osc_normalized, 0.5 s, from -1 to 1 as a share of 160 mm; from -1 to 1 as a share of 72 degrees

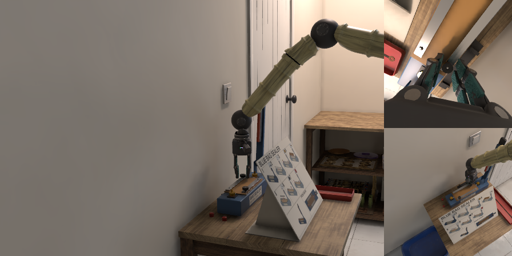R 690 -762 101, 0 0 -100, 91 -41 -1, 31. Base. Camera 1432 1053 691, -27 -94 -19, -96 28 -3

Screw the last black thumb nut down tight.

[-0.006, -0.002, -0.004, -0.001, 0.000, 0.786, 0.44, 0.000, 0.000, 0.000]
